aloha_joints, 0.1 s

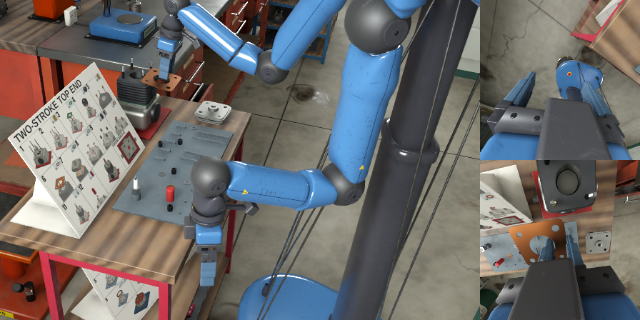R joints 15 18 102 0 -113 -4, 536 -340 1015, 14 -4 -99, -19 -98 1, 26. L joints 26 -7 120 0 -113 -16, 347 347 940, 0 0 -100, 17 -99 0, 94. Torso joints 775. Base. Camera 309 1145 1775, -1 -81 -58, -100 -4 8
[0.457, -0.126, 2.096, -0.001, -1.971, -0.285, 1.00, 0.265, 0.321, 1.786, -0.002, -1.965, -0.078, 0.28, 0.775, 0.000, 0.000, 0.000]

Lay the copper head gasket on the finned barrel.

[0.455, -0.126, 2.095, -0.002, -1.971, -0.284, 1.00, 0.306, 0.435, 1.703, 0.003, -1.966, -0.112, 0.00, 0.775, 0.000, 0.000, 0.000]
